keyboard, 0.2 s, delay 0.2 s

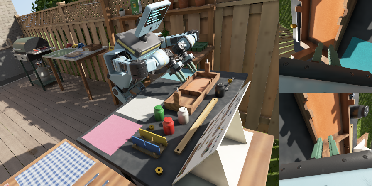R 220 535 1115, 45 81 -36, 64 -58 -51, 18. L 331 536 1252, 45 82 -35, -64 57 51, 18. Base. Camera 1425, -8 47 88, 99 17 0

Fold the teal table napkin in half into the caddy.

R> a1 r1 w5 j1 z3 L> a1 r1 w4 j1 z3
